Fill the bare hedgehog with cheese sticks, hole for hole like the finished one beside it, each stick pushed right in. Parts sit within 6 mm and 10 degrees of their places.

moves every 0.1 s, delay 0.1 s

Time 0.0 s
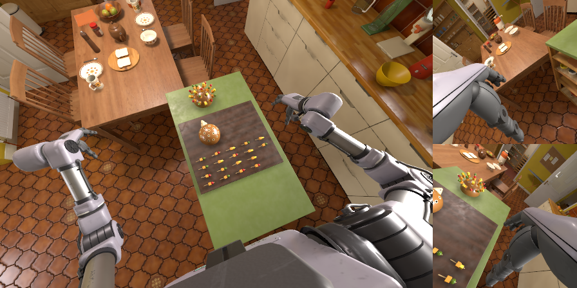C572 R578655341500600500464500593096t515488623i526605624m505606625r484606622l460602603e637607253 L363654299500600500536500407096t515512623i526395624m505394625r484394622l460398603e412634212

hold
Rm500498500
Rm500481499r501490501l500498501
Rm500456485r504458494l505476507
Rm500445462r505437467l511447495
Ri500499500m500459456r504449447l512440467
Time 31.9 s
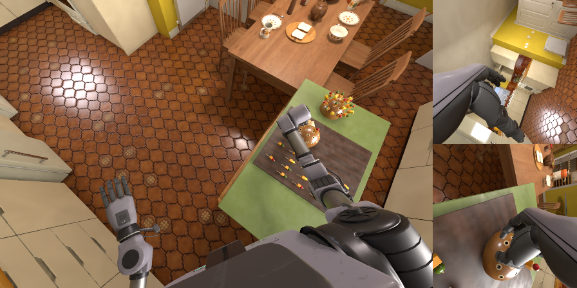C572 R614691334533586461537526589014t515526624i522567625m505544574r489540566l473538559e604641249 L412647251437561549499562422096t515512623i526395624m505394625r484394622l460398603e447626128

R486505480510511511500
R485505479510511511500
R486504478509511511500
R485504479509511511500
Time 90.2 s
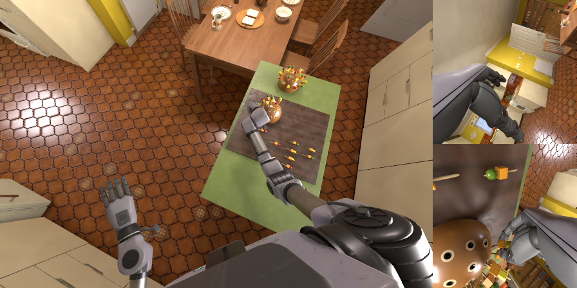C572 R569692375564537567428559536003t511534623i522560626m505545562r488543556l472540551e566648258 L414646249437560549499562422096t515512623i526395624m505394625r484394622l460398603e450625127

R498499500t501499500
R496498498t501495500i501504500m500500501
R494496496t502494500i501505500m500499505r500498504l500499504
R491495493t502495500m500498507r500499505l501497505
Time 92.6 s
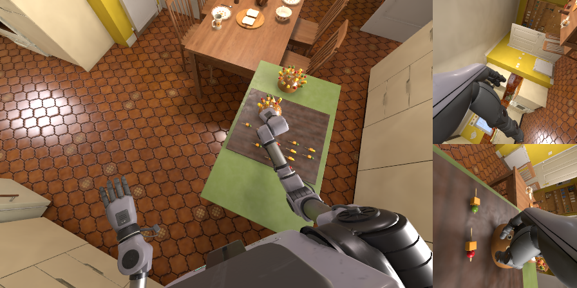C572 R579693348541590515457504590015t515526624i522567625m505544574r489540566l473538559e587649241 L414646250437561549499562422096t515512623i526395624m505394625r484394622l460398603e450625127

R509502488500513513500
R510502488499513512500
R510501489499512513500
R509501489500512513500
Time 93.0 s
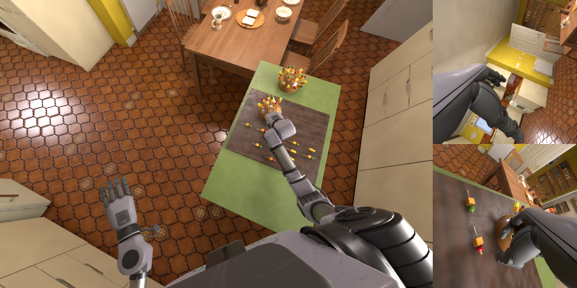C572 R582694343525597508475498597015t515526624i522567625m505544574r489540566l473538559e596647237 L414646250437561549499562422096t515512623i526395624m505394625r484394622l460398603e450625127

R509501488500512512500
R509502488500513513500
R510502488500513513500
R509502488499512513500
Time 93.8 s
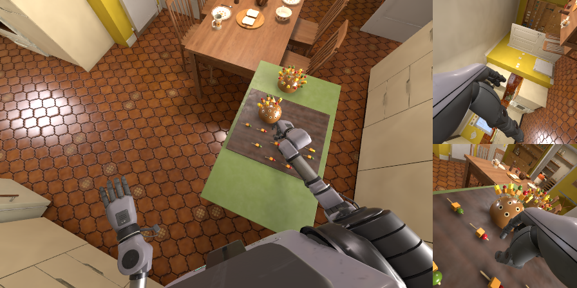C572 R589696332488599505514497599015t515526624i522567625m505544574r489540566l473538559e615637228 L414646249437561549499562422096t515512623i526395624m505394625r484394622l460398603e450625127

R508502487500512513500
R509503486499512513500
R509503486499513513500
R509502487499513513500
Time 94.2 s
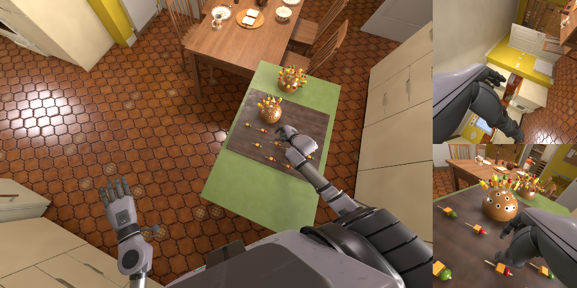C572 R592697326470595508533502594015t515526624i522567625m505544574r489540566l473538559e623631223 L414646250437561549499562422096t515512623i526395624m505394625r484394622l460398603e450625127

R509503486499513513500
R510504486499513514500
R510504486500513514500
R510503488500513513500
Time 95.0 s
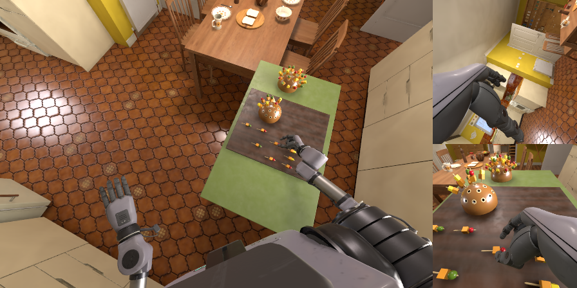C572 R597698318447582520557517581015t515526624i522567625m505544574r489540566l473538559e631621217 L414646249437561549499562422096t515512623i526395624m505394625r484394622l460398603e450625127

hold
R498508499501501500500
R496516500
R493517500
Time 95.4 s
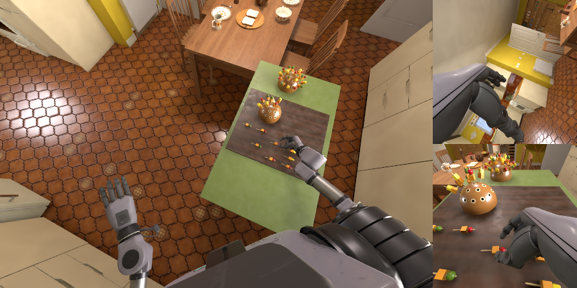C572 R596702318447582521557517580015t515526624i522567625m505544574r489540566l473538559e628625215 L414646249437561549499562422096t515512623i526395624m505394625r484394622l460398603e450625127

R494512502t500501500i500499500
R497507502t500505500i500496500
R499504500
R500502500t500504500i500496500
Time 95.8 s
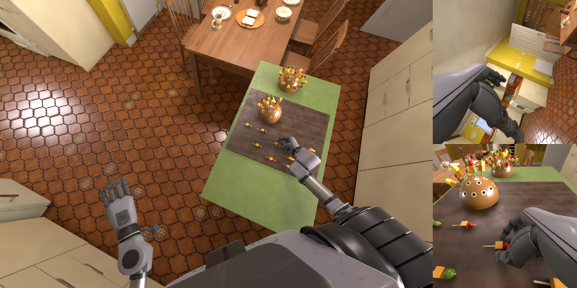C572 R595705318447582521557517580010t515529624i522564625m505544574r489540566l473538559e623630215 L414646249437560549499562422096t515512623i526395624m505394625r484394622l460398603e450625127

Rt500504500i500496500
R500501500i500496500
Rt500504500i500496500
Rt500499500i500499500
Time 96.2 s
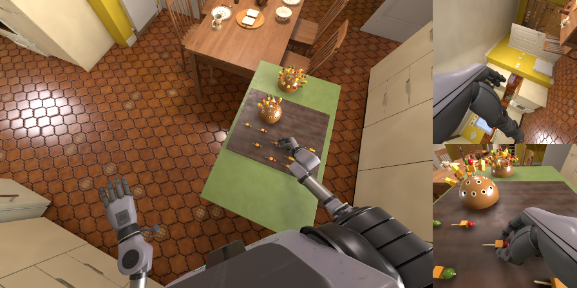C572 R595706318447582521557516580004t515533625i522561626m505544574r489540566l473538559e623630215 L414646250437560549499562422096t515512623i526395624m505394625r484394622l460398603e450625127

R500499500t500509497i499491497m500500499r500501499
R500496500t502518493i499482492m500500497r500500497l500500497
R499492500500499500500t502515495i499486494
R497491503501495496500t502511497i499490496m500500497r500500497
R495492506502490491500m500500497r500500497l500500498
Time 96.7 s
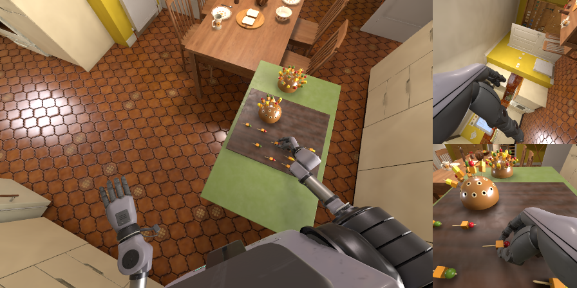C572 R594703318447582520556516581001t514535623i521558625m505544572r489540563l473538556e625628215 L414646249437561549499562422096t515512623i526395624m505394625r484394622l460398603e450625127

R493493508503487488500t503510497m500500497l500500498
R492492509503487487500m500500497r500500497l500500498
R492492509504487487500
R492492510504486488500m500500497r500501497l500501498
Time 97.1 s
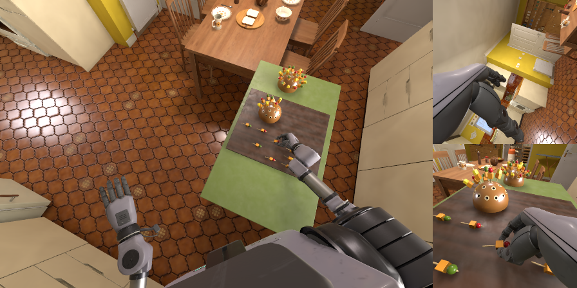C572 R592700322459590516542503591002t514534624i521558625m505544568r489540560l473538554e623630217 L414646249437560549499562422096t515512623i526395624m505394625r484394622l460398603e450625127

R493492510504486488500
R493491511504486488500m500500497r500501498l500501498
R493491510504487487500
R492491510504487487500
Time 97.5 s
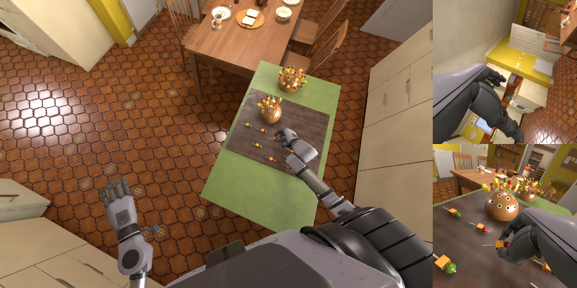C572 R589697326474595514521491597002t514534624i521558625m505544565r488541557l473539552e621633220 L414646249437560549499562422096t515512623i526395624m505394625r484394622l460398603e450625127

R492492510504487488500m500501498r500502499l500501499
R493493510504487488500
R492493510504487488500
R492493509504487488500
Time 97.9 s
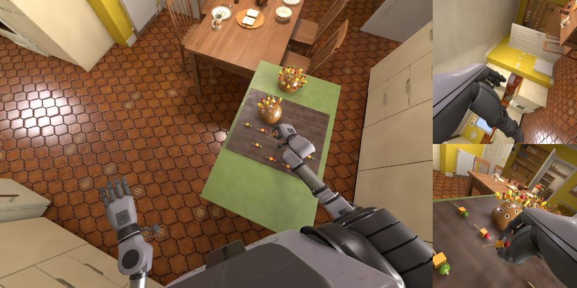C572 R587694331489598516499483599002t514534624i521558625m505545563r488543556l472540551e617636223 L414646250437560549499562422096t515512623i526395624m505394625r484394622l460398603e450625127

R492493509504486488500
R493494509504487488500
R493495510504487487500
R492496509503487488500
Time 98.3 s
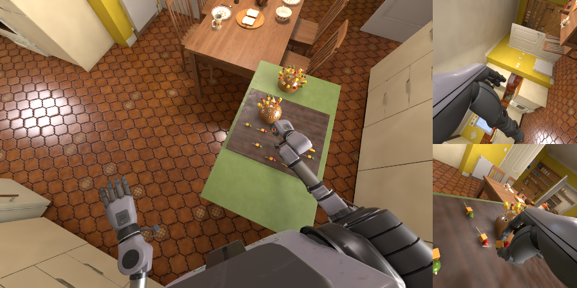C572 R584691335504598522476480595002t514534624i521558625m505545562r488543556l472540551e613639225 L414646250437560549499562422096t515512623i526395624m505394625r484394622l460398603e450625127

R492496509503487488500
R493495508504487487500
R493496508504487488500
R493497508504486488500
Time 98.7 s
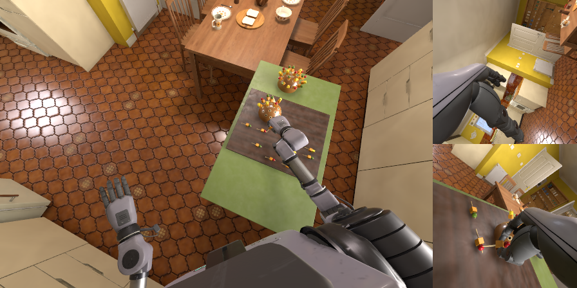C572 R581689339517594529454482587002t514534624i521558625m505545562r488543556l472540551e609642228 L414646249437560549499562422096t515512623i526395624m505394625r484394622l460398603e450625127

R493498509504486487500
R493498508504487487500
R493498508504487488500
R494499508503487488500
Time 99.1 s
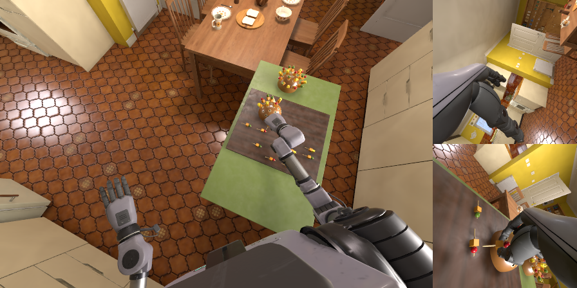C572 R578688343528588539435487575002t514534624i521558625m505545562r488543556l472540551e604644230 L414646249437560549499562422096t515512623i526395624m505394625r484394622l460398603e450625127

R493499509503487488500
R493499509504487488500
R494499508504487488500
R494500508504487487500t504511497l500501500
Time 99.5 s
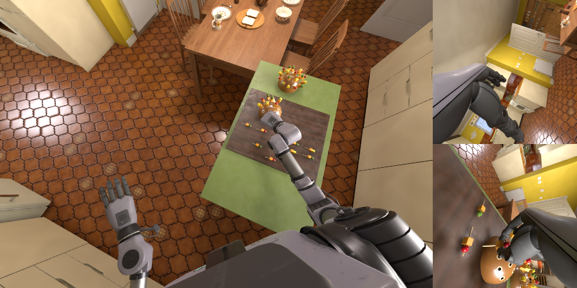C572 R576687347534579550420497560002t514534624i521558625m505545562r488543556l472540551e600646233 L414646249437560549499562422096t515512623i526395624m505394625r484394622l460398603e450625127

R493499509504487487500
R493499509504487488500
R494500508504487488500
R494500509504487488500
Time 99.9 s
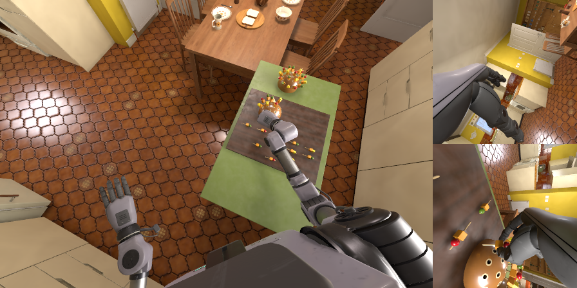C572 R573686351538569562410511543002t516534624i521559625m505545562r488543556l472541551e595648235 L414646250437560549499562422096t515512623i526395624m505394625r484394622l460398603e450625127

R494500509504487488500
R494500509504487488500
R494501508504487488500
R493502508504487488500
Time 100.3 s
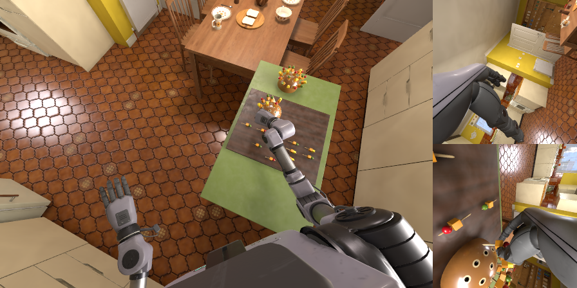C572 R570686356536558573407526526002t516534624i521559625m505545562r488543556l472541551e592648238 L414646249437560549499562422096t515512623i526395624m505394625r484394622l460398603e450625127

R493502509504486487500
R494503509503486487500
R495504508503487487500
R496504508504487487500t501511497i499490497
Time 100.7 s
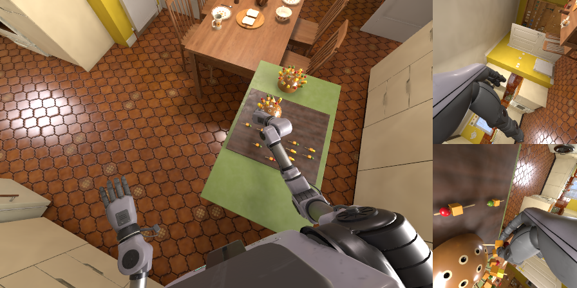C572 R567687360530547583410543508002t516534624i521559625m505545562r488543556l472541551e589649242 L414646249437560549499562422096t515512623i526395624m505394625r484394622l460398603e450625127

R496504507503487488500
R497503507503488489500
R499503504502493493500
hold
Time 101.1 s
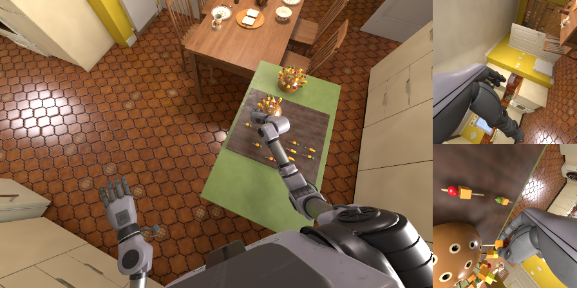C572 R565688363522538590418558495002t515535624i522559625m505545562r488543556l472541551e587649244 L414646250437560549499562422096t515512623i526395624m505394625r484394622l460398603e450625127

hold
hold
R501499501500501501500
R502500502
R505502502500501501500
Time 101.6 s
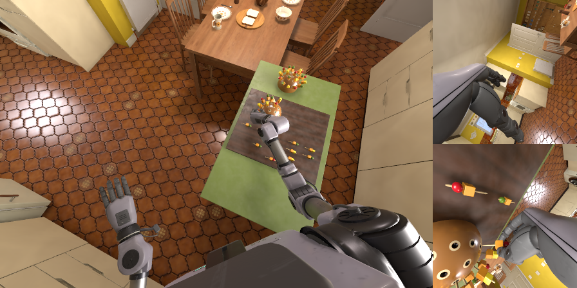C572 R566688364522538590418558495002t515535624i522559625m505545562r488543556l472541551e587649244 L414646249437560549499562422096t515512623i526395624m505394625r484394622l460398603e450625127

R506504502
R505503501
hold
R501501500t503512496i499486495
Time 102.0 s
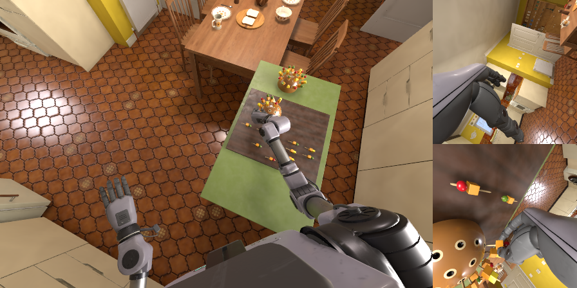C572 R567689364522538590418557496002t514535624i522559625m505545562r488543556l472541551e588649245 L414646249437560549499562422096t515512623i526395624m505394625r484394622l460398603e450625127

Rt504515494i499484493
Rt504519493i498480491
R502501500t504521491i498478489
R503502500t505524490i498476488
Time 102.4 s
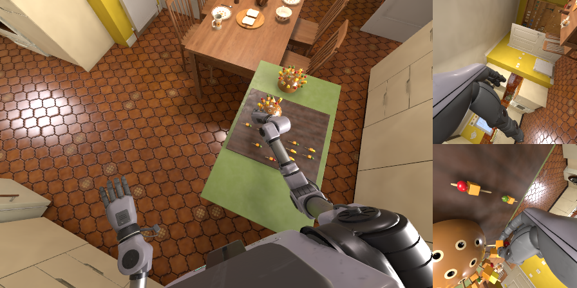C572 R567689364522538590418557496001t514536623i521558625m505545562r488543556l472541551e589649245 L414646249437560549499562422096t515512623i526395624m505394625r484394622l460398603e450625127

R505504501
R507505501
R509505502
R510505502
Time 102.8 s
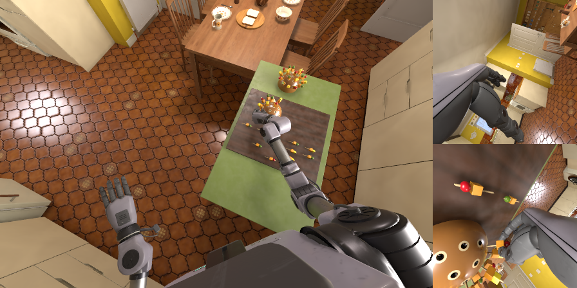C572 R569691364522538590418557496000t513536623i521558625m505545562r488543556l472541551e590648245 L414646249437560549499562422096t515512623i526395624m505394625r484394622l460398603e450625127

R508503501
hold
hold
Rt508522491
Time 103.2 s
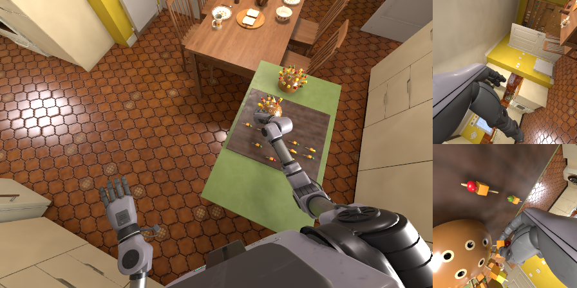C572 R570691365522538590418557496000t513537623i521558625m505545562r488543556l472541551e591648245 L414646250437560549499562422096t515512623i526395624m505394625r484394622l460398603e450625127

Rt506517494i498482492
R503501500t502506499i499494498
R502501500t500499500i500501500
R501500500
R500500500t501499500
R498499500t501499500i500500499
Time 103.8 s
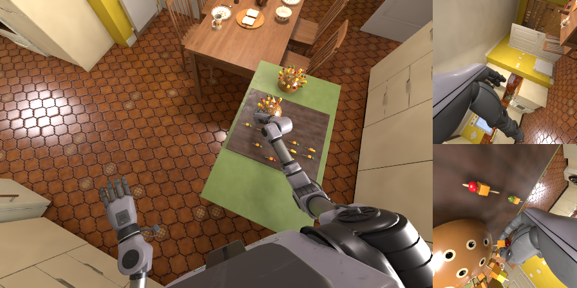C572 R571691365522538590418557496003t512535623i522561625m505545562r488543556l472541551e591648245 L414646250437560549499562422096t515512623i526395624m505394625r484394622l460398603e450625127

R498498500t500497500i500502500
R498497497t500497500i500503500
R497496494i500503500
R496495490i500501500
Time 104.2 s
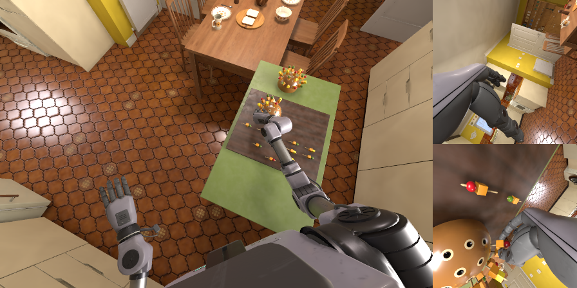C572 R570690364522538590418557496007t512532623i522563625m505545562r488543556l472541551e590648244 L414646250437560549499562422096t515512623i526395624m505394625r484394622l460398603e450625127

R496494487499501501500t501498500m500499504r500498504l500499503
R496496488497505505500t502497500m500499506r500497506l501498505
R497498491495510509500t502496501i500502501m500501507r500497507l501498506
R498499493494513511500t502496501i500503500m500500506r500499506l500498505
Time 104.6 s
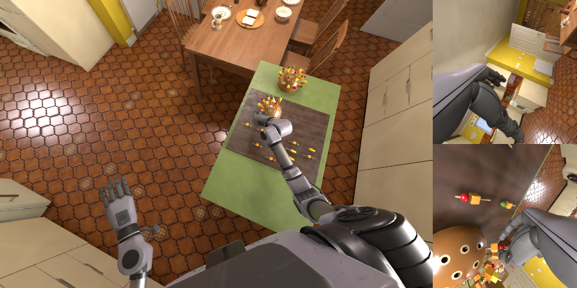C572 R568689359525542587415553498009t513530623i522564625m505544567r489541560l473539555e591649240 L414646249437561549499562422096t515512623i526395624m505394625r484394622l460398603e450625127

R499500493493514511500t501497501m500500505r500500504
R499501492493514511500m500499504l500500502
R499501492494514512500r500500501l500500501
R500502492494514512500t500499500r500500501
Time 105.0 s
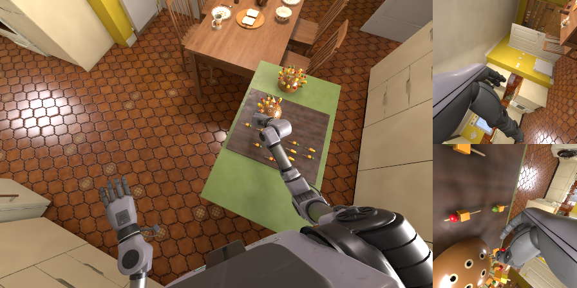C572 R568689355534555576408538512014t515526624i522567625m505544573r489540565l473538559e590649239 L414646250437560549499562422096t515512623i526395624m505394625r484394622l460398603e450625127

R501502491494514511500
R500501491494514511500
R500501492494514511500
R500501493494514512500
